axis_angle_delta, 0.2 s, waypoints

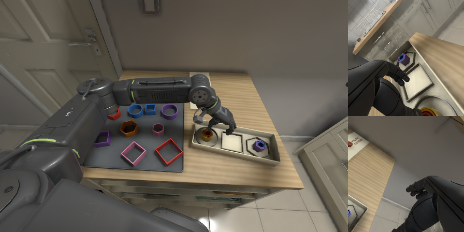R 466 -295 321, 0 0 -100, 100 0 0, 81, tips 13 -10 103, 18 89 104, 3 90 105, -11 90 102, -24 88 86. L 457 -45 85, 1 -1 -100, -14 99 -1, 52, tips 12 -7 104, 19 -71 105, 5 -71 105, -8 -33 55, -18 -33 50. Base. Head 18 51. Camera 126 23 529, 60 20 -77, 32 -95 0

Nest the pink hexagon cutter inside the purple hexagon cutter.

right position: 0.0 0.0 0.0; rotation: -0.92 -0.38 -0.10 0.1
left position: -0.9 7.1 0.0; rotation: 0.17 0.32 0.93 2.1; gripper: 5.2; thumb: 0.0 0.0 0.0; index: 0.0 0.1 0.0; middle: 0.0 0.0 0.0; ring: 0.0 0.0 0.0; little: 0.0 0.0 0.0
base: 0.0 0.0 0.0
